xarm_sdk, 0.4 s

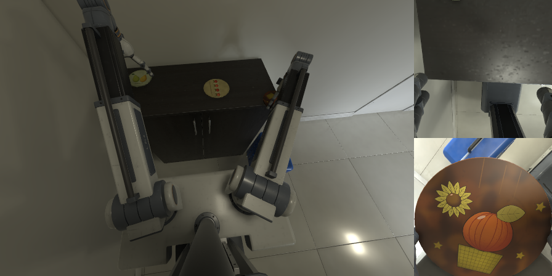R 537 -476 4, 0 0 -100, -72 69 0, 126, tips 0 -83 141, 12 83 142, -12 82 142. L 588 259 206, 0 0 -100, 0 -100 0, 126, tips 0 75 145, 12 -74 147, -12 -74 147. Camera 23 -7 635, 44 -5 -90, -11 -99 0
right.set_servo_cartesian([537.3, -475.6, 3.8, -179.9, 0.2, -133.8])
right.set_gripper_position(850)
right.move_thumb(0.0, -83.0, 141.0)
right.move_index(11.5, 82.7, 141.7)
right.move_middle(-11.5, 82.3, 142.0)
left.set_servo_cartesian([587.6, 258.6, 205.9, -180.0, 0.0, 0.0])
left.set_gripper_position(850)
left.move_thumb(0.0, 75.2, 145.4)
left.move_index(11.5, -74.1, 146.5)
left.move_middle(-11.5, -74.1, 146.5)

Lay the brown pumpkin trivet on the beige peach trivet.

right.set_servo_cartesian([537.3, -475.8, 14.0, -180.0, 0.2, -133.8])
right.move_thumb(0.0, -75.8, 144.6)
right.move_index(11.5, 76.8, 144.6)
right.move_middle(-11.5, 77.3, 144.7)
left.set_servo_cartesian([587.7, 258.6, 205.9, -179.9, 0.0, 0.0])
